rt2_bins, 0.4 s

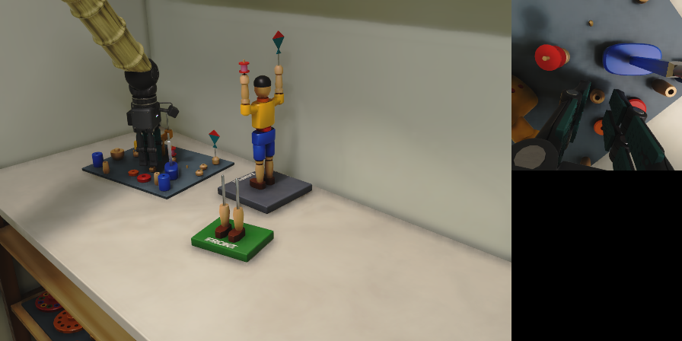R 855 -120 52, -1 0 -100, -92 -39 1, 28. Base. Camera -173 -1106 598, 78 49 -39, 52 -85 -3

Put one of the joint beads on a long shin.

0 128 127 121 128 128 128 191 128 128 128
